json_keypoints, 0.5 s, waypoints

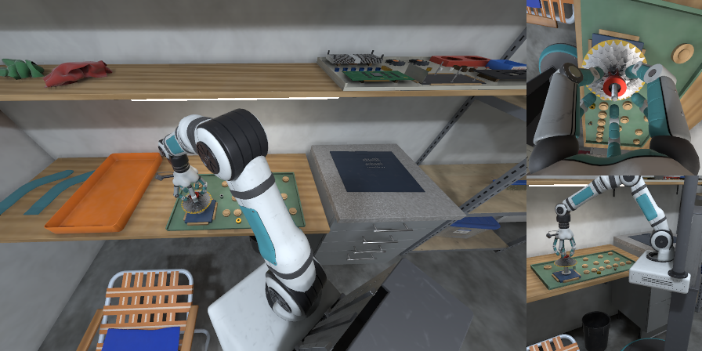R 597 96 167, 0 0 -100, 19 -98 0, 61, tips 0 -39 148, 39 -13 149, 22 31 148, -23 31 148, -38 -12 148. Base. Camera 8 139 781, 57 -42 -71, -59 -81 0
{"arm": {"points": [597.4, 95.8, 287.3, 589.3, 135.6, 167.3, 604.5, 56.0, 167.3], "thumb": [0.0, -39.1, 148.1], "index": [38.9, -12.9, 149.0], "middle": [22.4, 31.0, 148.0], "ring": [-22.5, 31.0, 148.2], "little": [-38.2, -12.5, 148.4]}, "base": [0.0, 0.0, 0.000]}

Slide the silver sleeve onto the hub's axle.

{"arm": {"points": [597.6, 95.9, 287.1, 580.4, 183.3, 167.1, 613.8, 8.3, 167.0], "thumb": [0.0, -90.4, 146.6], "index": [110.5, -36.0, 131.5], "middle": [52.4, 72.5, 146.4], "ring": [-53.1, 72.5, 146.4], "little": [-111.2, -36.4, 130.3]}, "base": [0.1, 0.0, 0.000]}
